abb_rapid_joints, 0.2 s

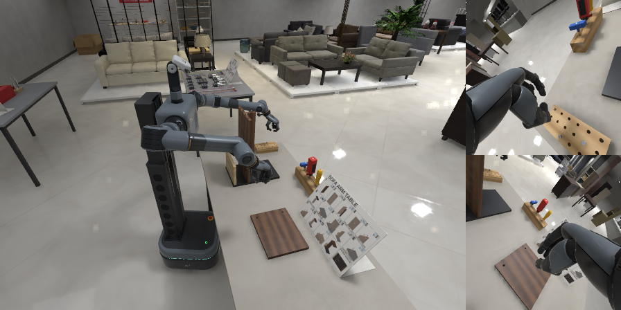R joints 9 116 -16 123 119 -35 -17, 499 -342 1065, 1 -1 -100, 80 60 0, 10, tips 17 33 123, 25 60 125, 6 60 125, -14 61 121. L joints 26 65 -27 84 74 -50 -5, 636 435 914, -1 -2 -100, -96 28 0, 5, tips 18 -31 108, 25 -62 109, 6 -44 75, -13 -41 66. Torso joints 700. Base. Camera 433 -1232 1799, -6 83 -56, 100 6 -1
T_ROB_R: MoveAbsJ [9.5,116.0,-16.0,123.2,119.3,-35.1,-16.5], vmax, fine, tool0;
T_ROB_R: g_MoveTo 10.4;
T_ROB_R: Set_thumb [16.9,33.1,123.4];
T_ROB_R: Set_index [24.7,60.0,124.6];
T_ROB_R: Set_middle [5.6,60.1,124.8];
T_ROB_R: Set_ring [-13.8,60.5,121.0];
T_ROB_L: MoveAbsJ [25.9,65.3,-27.5,83.6,73.7,-50.2,-5.0], vmax, fine, tool0;
T_ROB_L: g_MoveTo 5.1;
T_ROB_L: Set_thumb [17.6,-31.1,107.8];
T_ROB_L: Set_index [25.3,-61.6,108.9];
T_ROB_L: Set_middle [5.6,-43.7,74.6];
T_ROB_L: Set_ring [-13.1,-40.5,66.3];
Set_torso [699.8];
Set_base [0.0,0.0,0.0];

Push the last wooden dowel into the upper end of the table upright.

T_ROB_R: MoveAbsJ [9.5,116.0,-16.0,123.1,119.4,-35.1,-16.6], vmax, fine, tool0;
T_ROB_R: g_MoveTo 10.3;
T_ROB_R: Set_thumb [16.5,33.7,124.2];
T_ROB_R: Set_index [24.3,60.4,125.0];
T_ROB_R: Set_middle [5.6,60.2,124.7];
T_ROB_R: Set_ring [-14.2,61.0,120.8];
T_ROB_L: MoveAbsJ [29.5,58.6,-31.4,73.5,66.6,-46.3,-1.6], vmax, fine, tool0;
T_ROB_L: Set_thumb [17.5,-30.5,107.8];
T_ROB_L: Set_index [25.7,-61.4,109.4];
T_ROB_L: Set_middle [5.6,-43.7,74.7];
T_ROB_L: Set_ring [-13.3,-40.2,65.9];
